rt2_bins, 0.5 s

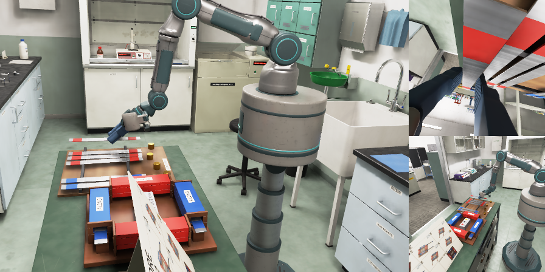R 678 160 947, 69 26 -67, -35 94 0, 29. Base. Camera 172 1477 1492, 9 -93 -35, -99 -12 6

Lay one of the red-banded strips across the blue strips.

0 71 158 134 128 128 128 255 128 128 128
